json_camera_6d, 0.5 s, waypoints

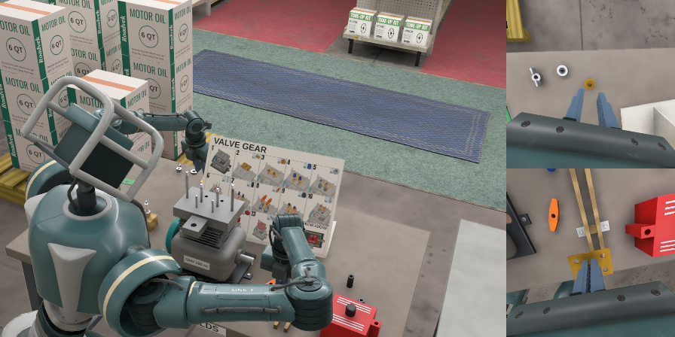R 74 313 1498, -4 84 54, 92 25 -31, 3. L -178 4 2031, 8 74 67, 79 37 -50, 25. Base. Camera 1165, 5 -84 -54
{"right": {"position": [0.074, 0.313, 1.498], "rotation": [0.397, -0.485, 0.779, 0.917, 0.250, -0.312], "gripper": 0.003}, "left": {"position": [-0.178, 0.004, 2.031], "rotation": [0.611, -0.570, 0.548, 0.787, 0.365, -0.498], "gripper": 0.025}, "base": [0.000, 0.000, 0.000]}

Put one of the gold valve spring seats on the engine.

{"right": {"position": [-0.016, 0.143, 1.468], "rotation": [0.397, -0.482, 0.781, 0.917, 0.249, -0.312], "gripper": 0.000}, "left": {"position": [-0.178, 0.004, 2.031], "rotation": [0.611, -0.570, 0.548, 0.787, 0.365, -0.498], "gripper": 0.025}, "base": [0.000, 0.000, 0.000]}
